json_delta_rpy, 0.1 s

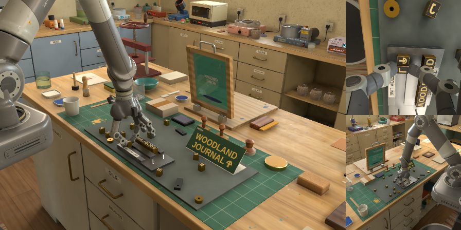R 502 -29 54, 5 -2 -100, 98 -20 5, 15, tips 0 -22 175, 30 98 176, 0 17 177, -30 94 176. Base. Camera -332 -832 693, 74 53 -42, 59 -81 2

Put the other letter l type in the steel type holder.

{"arm": {"grip": 0.01, "thumb": {"thumb_x": 0.0, "thumb_y": -7.0, "thumb_z": 3.0}, "middle": {"middle_x": 0.0, "middle_y": 9.0, "middle_z": 4.0}}}
